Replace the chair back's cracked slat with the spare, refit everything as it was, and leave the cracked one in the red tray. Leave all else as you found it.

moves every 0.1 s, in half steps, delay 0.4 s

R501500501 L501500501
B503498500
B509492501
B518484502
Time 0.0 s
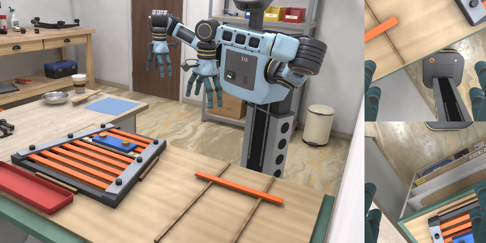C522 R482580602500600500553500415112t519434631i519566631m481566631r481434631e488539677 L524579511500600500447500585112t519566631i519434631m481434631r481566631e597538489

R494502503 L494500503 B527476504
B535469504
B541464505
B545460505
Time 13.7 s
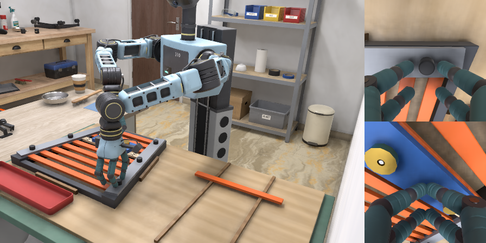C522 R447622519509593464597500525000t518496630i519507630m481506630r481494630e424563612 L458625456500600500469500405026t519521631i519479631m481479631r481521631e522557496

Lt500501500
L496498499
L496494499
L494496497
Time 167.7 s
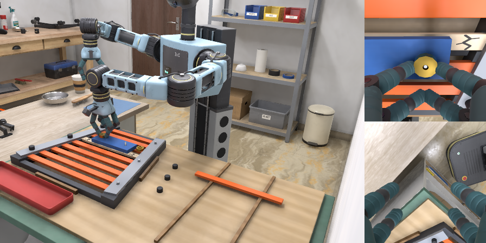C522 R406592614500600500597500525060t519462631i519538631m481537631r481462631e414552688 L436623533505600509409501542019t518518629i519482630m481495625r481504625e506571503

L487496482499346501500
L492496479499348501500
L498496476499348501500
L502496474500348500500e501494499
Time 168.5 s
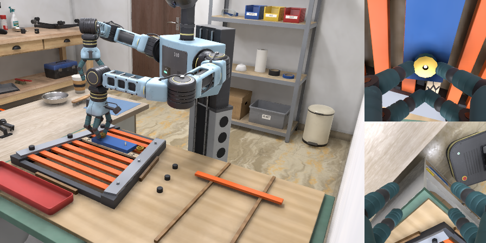C522 R405592613500600500597500525060t519462631i519538631m481537631r481462631e414552688 L429623530491600503471500404019t518518629i519482630m481495625r481504625e507572503

hold
L510496498500476500500
hold
hold
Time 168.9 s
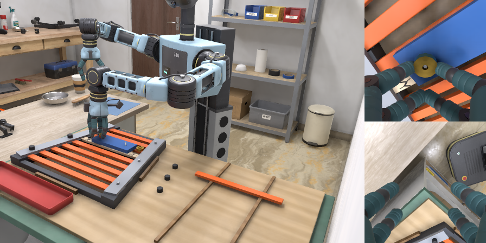C522 R405592613500600500597500525060t519462631i519538631m481537631r481462631e414552688 L430623526492600496552501414019t518518629i519482630m481495625r481504625e507571502

hold
hold
L507496504499508499500t500480491i500533481m500522485r500479485
L506496505499516499500t499500500i500499500m500501500r500501500
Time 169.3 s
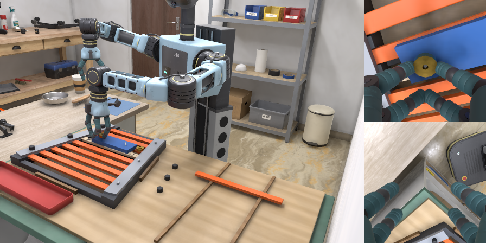C522 R406592613500600500597500525060t519462631i519538631m481537631r481462631e414552688 L430623525492600494566501425019t519518629i519482630m481495625r481504625e507572502

L504496507499534499500t500502500i500498500m500498500r500502500
L502494510500556500500t500504500i500497500m500496500r500504500
L499494513500590500500i500498500m500496500
L499494516500620500500t500502500r500502500
L499496518500638500500i500498500m500492502r500508502
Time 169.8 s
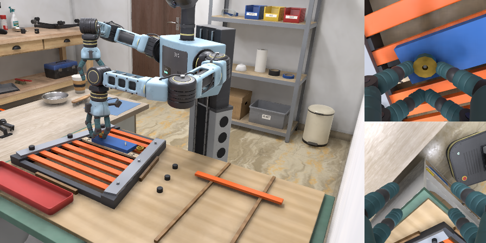C522 R406592613500600500597500525060t519462631i519538631m481537631r481462631e414552688 L431623525492600494562500421023t518519629i519480631m481494626r481506626e507571502

L503498520500646500500t500501501m500490503r500511503
L508498521500650500500t500501501i500498500m500489504r500512504
L512498519500650500500t500502501m500491503r500510503
L515498517500650500500m500494502
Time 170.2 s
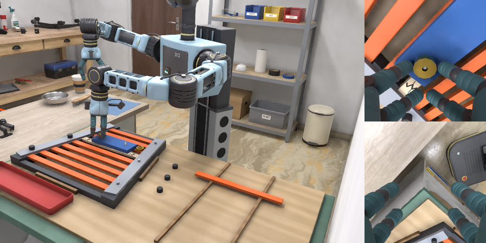C522 R406592613500600500597500525060t519462631i519538631m481537631r481462631e414552688 L430622528490600499515500401029t518522629i519477631m481490626r481509626e507571502

L519500512500650500500m500496501r500504501
L522500509500652500500m500497501r500503501
L523500505500652500500
L524498501500652500500
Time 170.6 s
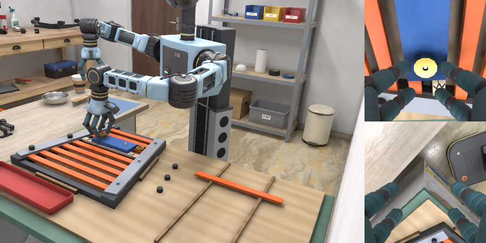C522 R406592613500600500597500525060t519462631i519538631m481537631r481462631e414552688 L431622531494600507428500431032t518524630i519476631m481478630r481522630e507571502

L523498496501650501500
L521498492500650500500
L519498488500650500500
L517498485500652500500
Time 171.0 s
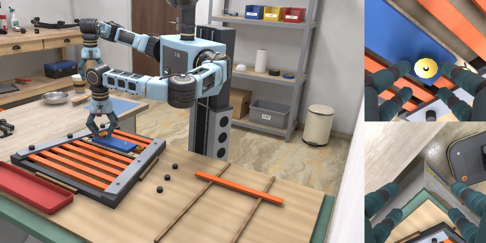C522 R406592613500600500597500525060t519462631i519538631m481537631r481462631e414552688 L434622533500600509400500499033t518524631i519475631m481476631r481524631e507571503

L514498483500652500500e496488502
L508498480500652500500e496486502
L504500479500650500500e496486502
L499500480500650500500
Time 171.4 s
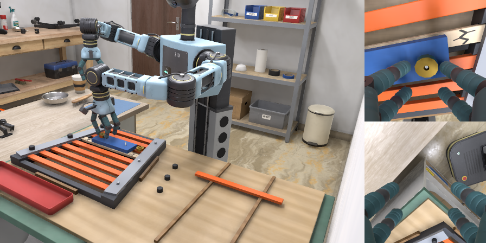C522 R406592613500600500597500525060t519462631i519538631m481537631r481462631e414552688 L438622531507600506433500574033t518524631i519475631m481476631r481525631e506571503

L495500482500650500500
L491500483500650500500
L488502483500650500500
L486502489500650500500
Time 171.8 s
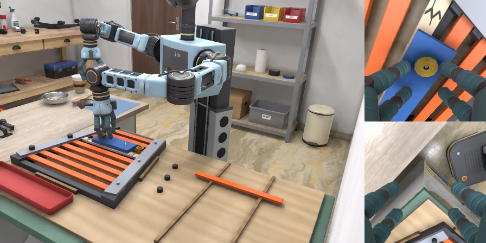C522 R406592613500600500597500525060t519462631i519538631m481537631r481462631e414552688 L439622528509600499513500599033t518524631i519475631m481475631r481525631e506569503

L486502492500644500500
L489502495500604500500
L494500497500558500500
hold
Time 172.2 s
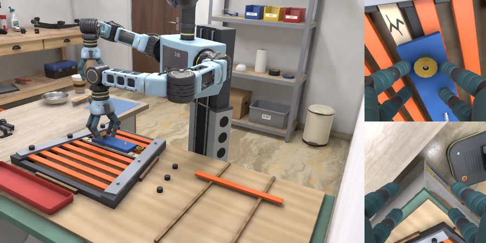C522 R406592613500600500597500525060t519462631i519538631m481537631r481462631e414552688 L437622525505600492583500556033t518524631i519475631m481475631r481525631e506568503

hold
hold
hold
L503500500500498500500t500489500i500511500m500511500r500489500
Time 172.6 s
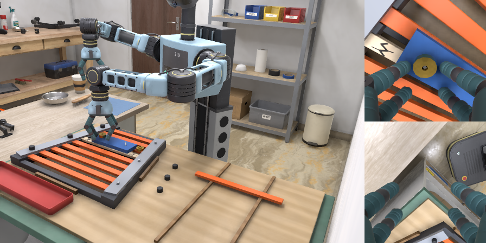C522 R406592613500600500597500525060t519462631i519538631m481537631r481462631e414552688 L434623524500600491600500503033t518524631i519475631m481475631r481525631e506567503

L503500500500494500500
L503500500500490500500t500489500i500511500m500511500r500489500
L504498501500484500500t500491496i500517493m500514494r500486494
L506500500500470500500t500475485i500540474m500534477r500467477
L507500501500452500500t501463473i500552452m500544457r500457458
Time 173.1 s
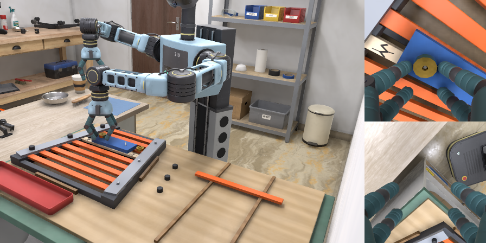C522 R406592613500600500597500525060t519462631i519538631m481537631r481462631e414552688 L434623524500600491600500503025t518520631i519479631m481479631r481521631e506567503

L513498504500418500500t501463474i500551452m500536463r500464464
L517498508499386501500t500463474i500550452m500536463r500464464
L519498512499364499500i500550451
L516498515499356499500t499463474
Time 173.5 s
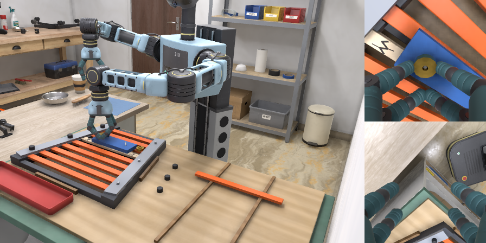C522 R406592613500600500597500525060t519462631i519538631m481537631r481462631e414552688 L435623524502600491599500514020t518518630i519482631m481495626r481505626e506567503

L513496518500352500500
L509496520500352500500
L505496521500350500500
L501498520500350500500
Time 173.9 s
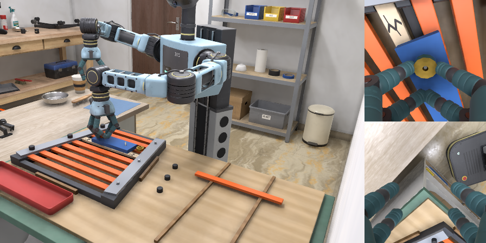C522 R406592613500600500597500525060t519462631i519538631m481537631r481462631e414552688 L437623525507600493572500570019t518518629i519482631m481496626r481504625e506568503

L495498520500350500500e500500500
L492498517501350501500e501500499
L489496514500350503500e506502497
L486496512499350501500
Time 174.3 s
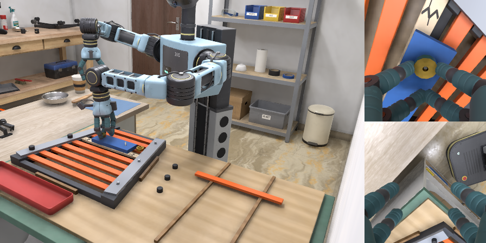C522 R406592613500600500597500525060t519462631i519538631m481537631r481462631e414552688 L439623529510600500496500600019t517518629i519482631m481496626r481504625e506570503

L482498508500350500500
L480496503501350501500
L482496499500350503500
L483496495500352503500
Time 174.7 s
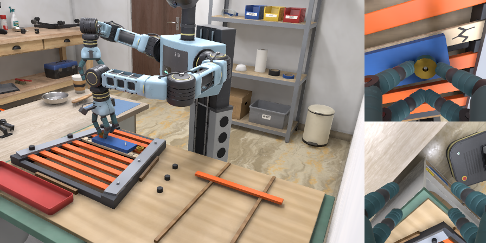C522 R406592614500600500597500525060t519462631i519538631m481537631r481462631e414552688 L437623532506600507422500563019t517518629i519482631m481496626r481504625e506570503

L484496491499352501500
L485496486499350501500
L488496483499350501500
L491496480499350501500
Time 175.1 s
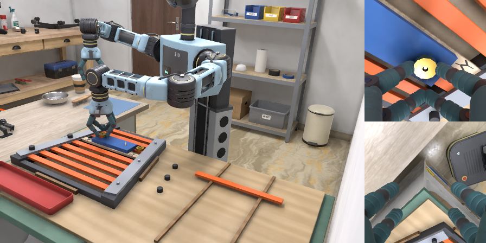C522 R406592614500600500597500525060t519462631i519538631m481537631r481462631e414552688 L433623533499600509401501483019t517518629i519482631m481496626r481504625e506571503

L498496479499352501500
L501496479499352501500
L506496479499350501500t502464475i499551450
L508496480499358501500e496494502
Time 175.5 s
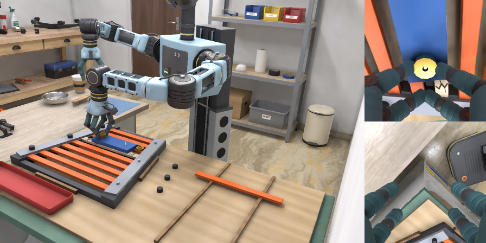C522 R406592613500600500597500525060t519462631i519538631m481537631r481462631e414552688 L430623530492600504456500410019t517518629i519482631m481496626r481504625e507572503

L508496486500398500500
L507498493500444500500
L507498498
hold
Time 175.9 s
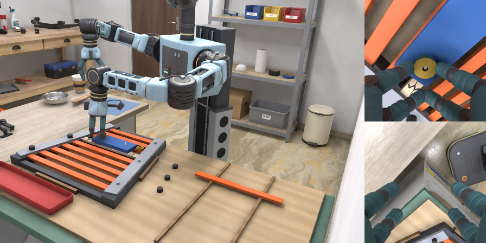C522 R406592613500600500597500525060t519462631i519538631m481537631r481462631e414552688 L430623527491600497538500407019t519518629i519482631m481496626r481504625e507572503

hold
Lt498464476
L504498501500504500500t499479491i500533481m500522485r500478485
L504498501500508500500t501500500i500499500m500501500r500501500
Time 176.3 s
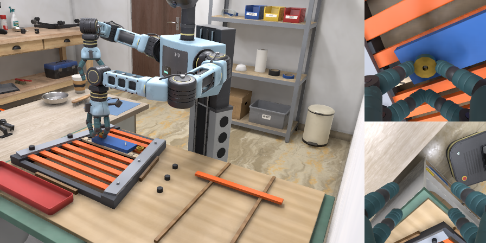C522 R406592613500600500597500525060t519462631i519538631m481537631r481462631e414552688 L430623526492600495559500419019t520518629i519482631m481496626r481504625e507571503

L502496504499524499500t501502500i500498500m500498500r500502500
L500496506499544499500t501504500i500497500m500496500r500504500
L500496511500572500500t500504500i500497500m500496500r500503500
L499494516500604500500
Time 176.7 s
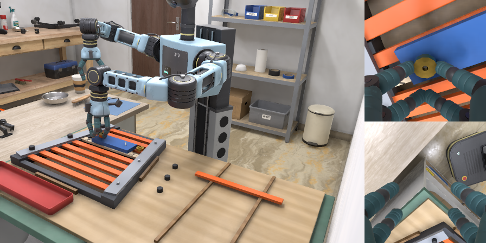C522 R406592613500600500597500525060t519462631i519538631m481537631r481462631e414552688 L430623526492600495559500419020t519518629i519481631m481495626r481505625e507571502

L499494518500628500500t500499500
L503496520500642500500t499500501i500498500m500491503r500509503
L506498520500646500500t499501501m500488504r500512504
L510498518500648500500t499502501m500488504r500512504
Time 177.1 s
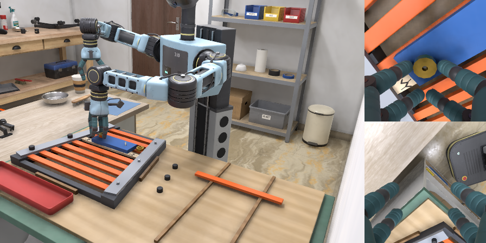C522 R406592613500600500597500525060t519462631i519538631m481537631r481462631e414552688 L430622527491600497534500406029t520522630i519477631m481491626r481509626e507571503

L515498517500648500500t499502501m500491503r500509503
L517500514500648500500
L520500511501648501500
L521500506501648501500m500498500r500502500
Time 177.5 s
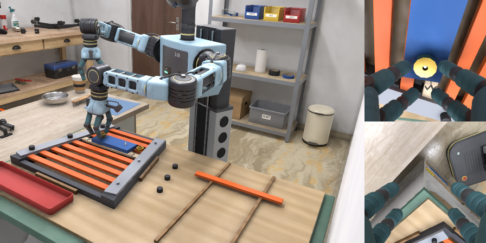C522 R406592613500600500597500525060t519462631i519538631m481537631r481462631e414552688 L430622530492600504457500410031t520523630i519475631m481483629r481517629e507571502

L523498502500648500500
L524498498500648500500r500501500
L522498494500648500500
L521500489500648500500
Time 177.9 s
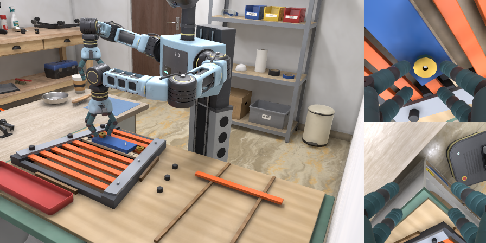C522 R406592613500600500597500525060t519462631i519538631m481537631r481462631e414552688 L433622532497600509404500472033t519525631i519475631m481476631r481524631e507571503

L517500485500648500500
L514498483500648500500
L509498481500648500500
L505498480500648500500
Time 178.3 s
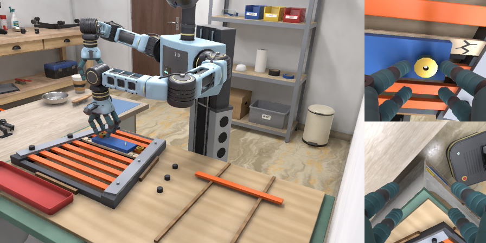C522 R406592613500600500597500525060t519462631i519538631m481537631r481462631e414552688 L437622532505600508415500553033t519525631i519475631m481475631r481525631e506571503

L502500480500648500500
L499500480499648499500
L494500480500650500500
L490500485500650500500
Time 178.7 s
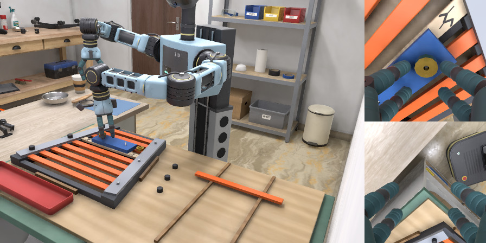C522 R406592613500600500597500525060t519462631i519538631m481537631r481462631e414552688 L438622529509600502483500598033t519525631i519475631m481475631r481525631e506570503

L487502488500648500500
L484502491500648500500
L486502495500622500500
L491500497500578500500
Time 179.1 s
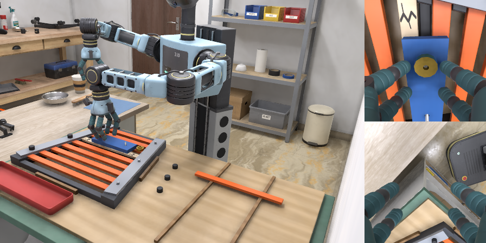C522 R406592613500600500597500525060t519462631i519538631m481537631r481462631e414552688 L438622525507600494562500578033t519525631i519475631m481475631r481525631e506569503

hold
hold
hold
hold
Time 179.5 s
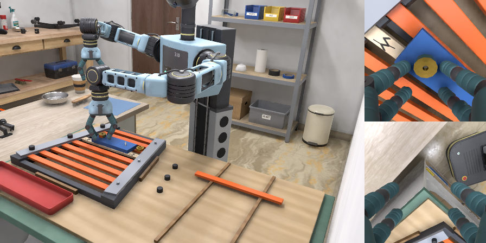C522 R406592613500600500597500525060t519462631i519538631m481537631r481462631e414552688 L435623524501600491599500513033t519525631i519475631m481475631r481525631e506568503

L503500500500498500500t500493500i500506500m500506500r500494500
L503500500500496500500t500488500i500512500m500512500r500488500
L503500500500490500500t500489500i500512500m500512500r500488500
L504500498500484500500t500495498i500507498m500507498r500494498
L506500500500470500500t500480489i500531483m500526485r500474485e496492502
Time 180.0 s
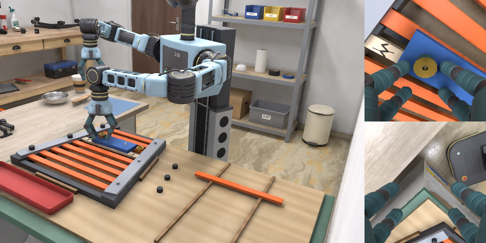C522 R406592613500600500597500525060t519462631i519538631m481537631r481462631e414552688 L434623524500600491600500503033t519525631i519475631m481475631r481525631e506568503

L507502501500452500500t500467478i500547463m500540466r500460467
L513500504500420500500t500463474i500550456m500540463r500460463
L516498507499390501500t500462473i500550452m500536464r500464464
L517498511500368500500i500550452m500536464
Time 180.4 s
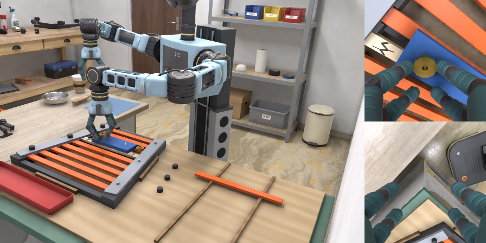C522 R406592613500600500597500525060t519462631i519538631m481537631r481462631e414552688 L435623524501600491600500507023t519519633i519480633m481486631r481514631e506568503

L516498515500360500500i500551451r500464464
L512496517500356500500t499462473m500536463
L509496520500356500500
L503498520500354500500
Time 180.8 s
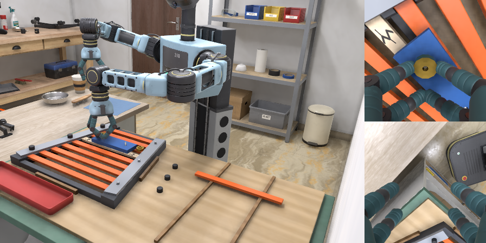C522 R406592613500600500597500525060t519462631i519538631m481537631r481462631e414552688 L436623524504600492589500545019t519518630i519482631m481496625r481505625e506567503

L501498520500354500500
L496496519500354500500
L493496516500356500500
L489496514500356500500
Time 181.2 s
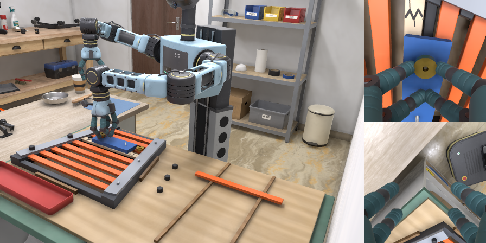C522 R406592613500600500597500525060t519462631i519538631m481537631r481462631e414552688 L438623527509600497531500595019t518518630i519482631m481496625r481505625e506569503

L486498512499354501500
L485498508499354501500
L485496505500354503500
L483496501500356503500
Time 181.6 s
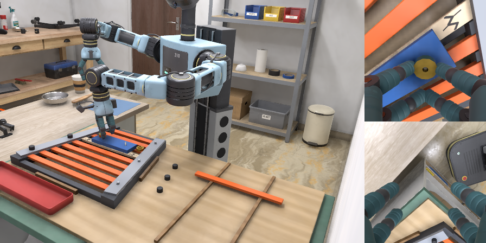C522 R406592614500600500597500525060t519462631i519538631m481537631r481462631e414552688 L438623531509600504451501587019t517518630i519482631m481496625r481505625e506570503

L481496496500356503500t502462474i499551450
L483496492500356503500
L484496488499354501500
L487498485499354501500
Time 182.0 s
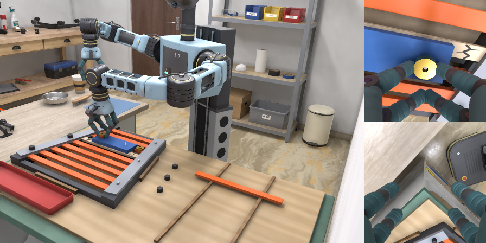C522 R406592614500600500597500525060t519462631i519538631m481537631r481462631e414552688 L435623533503600508403501524019t517518630i519482631m481496625r481505625e506571503

L490498482499354501500
L495496479499356501500
L499496477499356501500
L502496477499356501500
